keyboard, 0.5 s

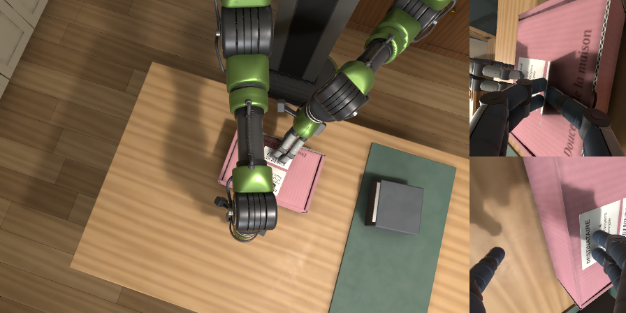R 52 862 45, 22 91 36, 44 -42 79, 105, tips 0 -61 146, 12 60 146, -12 61 146. L 110 835 170, -50 67 -55, 21 71 68, 0, tips 0 4 145, 12 -8 146, -12 -10 146. Base. Camera 933, 0 98 19, 100 0 0

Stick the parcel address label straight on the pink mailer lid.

R> d10 r1 w28 x1 index 0 2 0 middle 0 1 1
